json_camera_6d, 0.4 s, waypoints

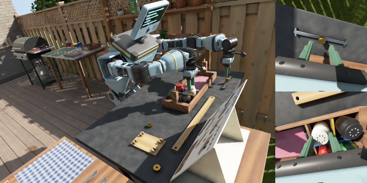R 335 -32 1072, 17 87 46, -61 46 -64, 42. L 623 -127 1190, 17 87 47, -61 46 -65, 46. Base. Camera 1425, -17 -87 -47
{"right": {"position": [0.335, -0.032, 1.072], "rotation": [0.771, 0.177, -0.612, -0.615, 0.460, -0.641], "gripper": 0.042}, "left": {"position": [0.623, -0.127, 1.190], "rotation": [0.776, 0.177, -0.605, -0.608, 0.462, -0.645], "gripper": 0.046}, "base": [0.000, 0.000, 0.000]}

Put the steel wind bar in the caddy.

{"right": {"position": [0.335, -0.033, 1.072], "rotation": [0.771, 0.177, -0.612, -0.615, 0.460, -0.641], "gripper": 0.058}, "left": {"position": [0.622, -0.127, 1.190], "rotation": [0.776, 0.177, -0.605, -0.608, 0.462, -0.645], "gripper": 0.046}, "base": [0.000, 0.000, 0.000]}
